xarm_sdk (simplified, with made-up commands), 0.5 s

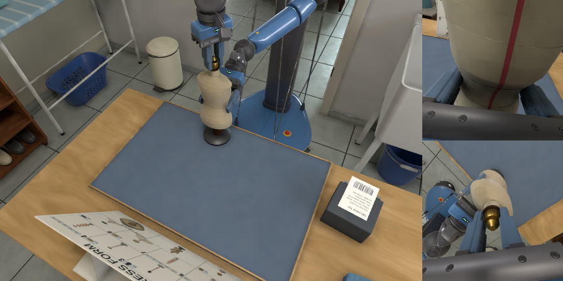R 684 6 325, 0 0 -100, 86 -50 0, 25. L 686 6 168, 96 0 -27, 0 -100 0, 86. Base. Camera 1269 346 821, -53 -33 -78, -48 88 -5
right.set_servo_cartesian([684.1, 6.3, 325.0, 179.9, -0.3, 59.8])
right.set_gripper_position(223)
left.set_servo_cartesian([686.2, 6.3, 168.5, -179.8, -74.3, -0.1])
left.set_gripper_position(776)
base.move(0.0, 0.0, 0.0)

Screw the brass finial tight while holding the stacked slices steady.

right.set_servo_cartesian([684.3, 6.4, 324.5, 179.9, -0.3, 34.3])
right.set_gripper_position(320)
left.set_servo_cartesian([686.3, 6.4, 168.2, -180.1, -74.1, 0.1])
left.set_gripper_position(751)
base.move(0.2, 0.1, 0.0)
